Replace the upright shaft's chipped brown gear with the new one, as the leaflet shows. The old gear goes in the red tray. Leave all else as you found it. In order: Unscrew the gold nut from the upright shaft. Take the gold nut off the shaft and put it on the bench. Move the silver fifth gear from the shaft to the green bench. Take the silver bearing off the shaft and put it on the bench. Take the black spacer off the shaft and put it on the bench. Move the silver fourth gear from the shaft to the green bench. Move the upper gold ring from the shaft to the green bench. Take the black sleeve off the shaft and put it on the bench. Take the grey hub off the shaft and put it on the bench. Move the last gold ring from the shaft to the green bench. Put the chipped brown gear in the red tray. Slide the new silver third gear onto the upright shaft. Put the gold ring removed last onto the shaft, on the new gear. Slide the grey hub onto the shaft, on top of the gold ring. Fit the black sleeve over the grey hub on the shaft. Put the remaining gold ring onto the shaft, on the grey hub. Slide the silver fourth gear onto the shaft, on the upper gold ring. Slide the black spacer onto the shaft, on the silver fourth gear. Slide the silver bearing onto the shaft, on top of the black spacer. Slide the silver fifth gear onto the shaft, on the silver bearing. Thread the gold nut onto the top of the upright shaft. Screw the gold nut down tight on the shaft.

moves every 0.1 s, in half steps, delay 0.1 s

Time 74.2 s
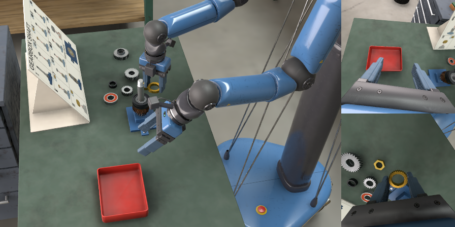C546 R489778550500600500591500459047e556710596 L480744459433574497496500600074e588714499

R516542513
R506536504
R500526500500500500514
R499512498
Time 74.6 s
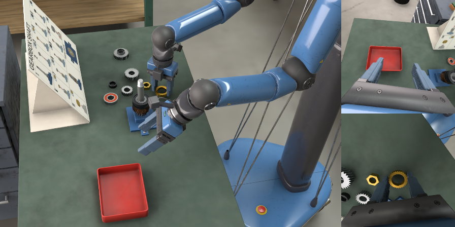C546 R493787552500600500591500459047e557711596 L480744459433574497496500600074e588714499

hold
hold
hold
hold
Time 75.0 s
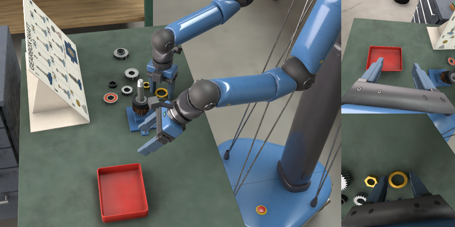C546 R493788552500600500591500459061e557711596 L480743459433574497496500600074e588714499

hold
hold
R500476500
R500454500499494503513
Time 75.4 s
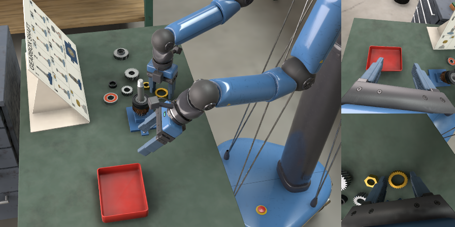C546 R493786552500600500591500459061e557711597 L480744459433574497496500600074e588714499

R499450492495458513500
R500454478492420523500
R500456470495404530500
R498460464500402537500
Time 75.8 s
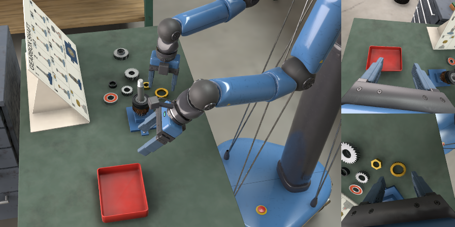C546 R492775548486599492599514508074e564714600 L480744459433574497496500600074e588714499

R494466461508404540500
R491468458513404542500
R488468457521406545500
R486470456528410547500
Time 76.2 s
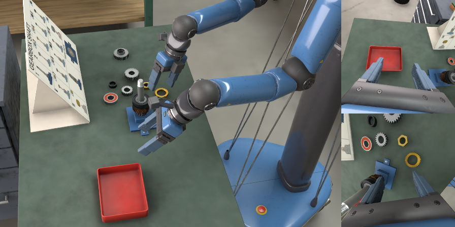C546 R490768539464592484559536572074e570715603 L480744459433574497496500600074e588714499

R484470451534414549500
R480470448541418550500
R476478447548420552500
R470488450549428549500
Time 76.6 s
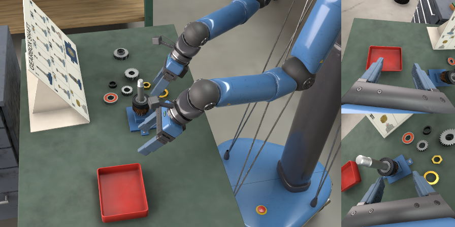C546 R486762528443580481490517598074e571715600 L480743459433574497496501600074e588714499

R458508461532458530500
R446524475511486511500
R451526488
R467520494497502499474
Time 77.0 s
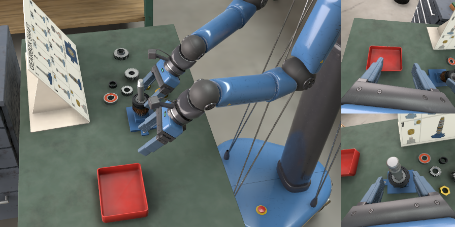C546 R476765521436574480470499595074e565712593 L480744459433574497496500600074e588714499

R486510497
R496502500
R501498502500500500500
hold
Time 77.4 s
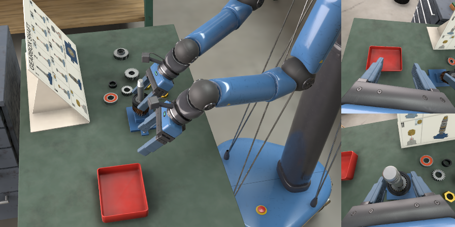C546 R474767521436574480470500596057e564711592 L480744459433574497496500600074e588714499

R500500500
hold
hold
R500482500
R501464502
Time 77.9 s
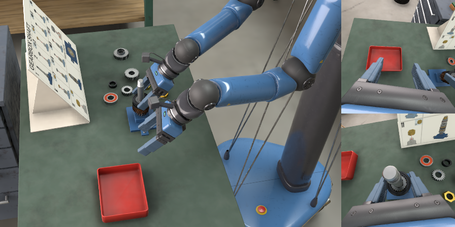C546 R474765521436574480471500596057e564712592 L480744459433574497496500600074e588714499

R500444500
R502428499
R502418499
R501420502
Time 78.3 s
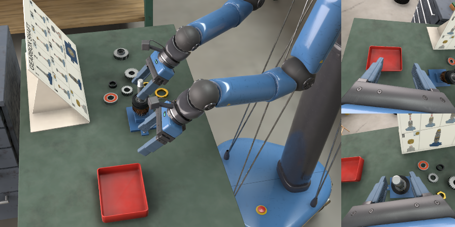C546 R474753521436574480470500596054e564712592 L480744459433574497496500600074e588714499

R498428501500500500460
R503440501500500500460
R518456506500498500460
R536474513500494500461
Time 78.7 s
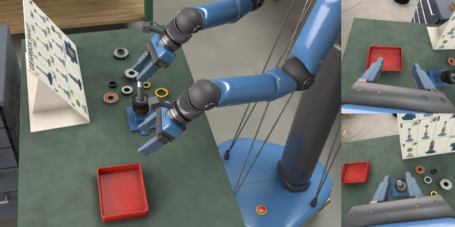C546 R475737521436574479470500595025e564712592 L480744459433574497496500600074e588714499

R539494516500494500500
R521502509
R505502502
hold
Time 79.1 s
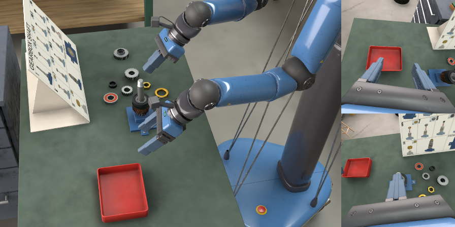C546 R481736524437574478467500594000e568713595 L480743459433574497496501600074e588714499

R499500498500500500540
R500500500500500500540
R500500500500500500540
R501500502500500500540
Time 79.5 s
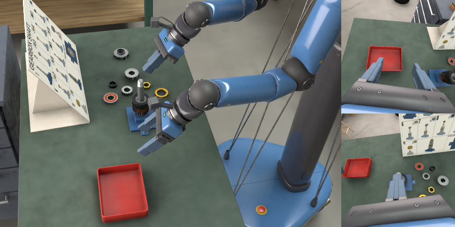C546 R480737523437574478467500594006e568713595 L480744459433574497496500600074e588714499

R501498502500500500540
R500498500500500500540
R499500498500500500538
hold
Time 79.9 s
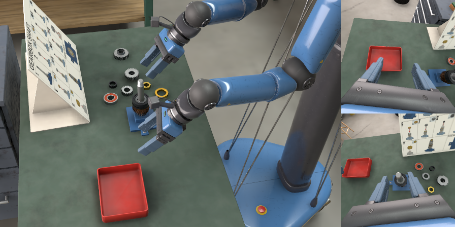C546 R480737523437574478467500594064e567713595 L480744459433574497496500600074e588714499

hold
hold
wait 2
R508518503
R518542506500502500500
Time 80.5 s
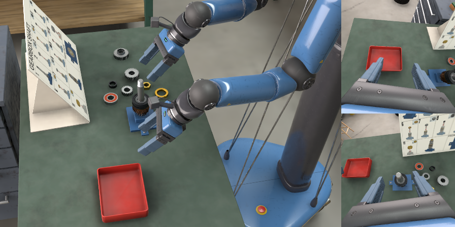C546 R481738523437574478467500594073e568714596 L480744459433574497496500600074e588714499

R521566509500504500500
R518580506500504500500
R508586503
R492580497500502500500
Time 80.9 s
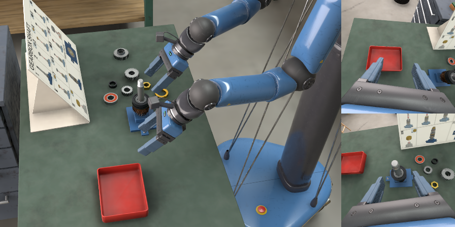C546 R484755525436574479469500595073e571715599 L480743459433574497496500600074e588714499

R467562490
R449542482
R454526484
R470516491
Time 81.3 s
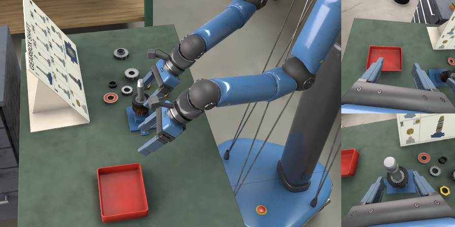C546 R476766522436574480470500595073e565712593 L480744459433574497496500600074e588714499

R486506497
R496500500
hold
R500498500500500500474
